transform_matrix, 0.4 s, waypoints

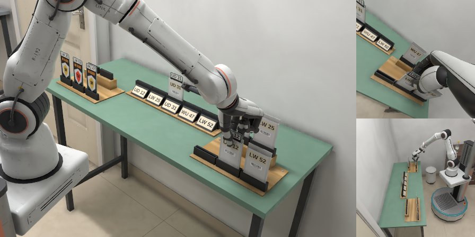R 406 -490 130, 8 -3 -100, 94 -32 8, 0, tips 22 56 176, 35 76 178, 11 77 178, -13 58 83, -29 55 77. Base. Camera -580 -690 770, 81 32 -50, 39 -92 5
matrix: 0.321 0.944 0.075 0.406 0.947 -0.320 -0.026 -0.490 0.000 0.079 -0.997 0.130; gripper: 0.000; thumb: 0.022 0.056 0.176; index: 0.035 0.076 0.178; middle: 0.011 0.077 0.178; ring: -0.013 0.058 0.083; little: -0.029 0.055 0.077
base: 0.000 0.000 0.000

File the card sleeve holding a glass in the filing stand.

matrix: 0.320 0.944 0.075 0.406 0.947 -0.319 -0.024 -0.490 0.001 0.079 -0.997 0.147; thumb: 0.027 0.095 0.158; index: 0.029 0.058 0.169; middle: 0.007 0.059 0.168; ring: -0.014 0.058 0.082; little: -0.028 0.054 0.077
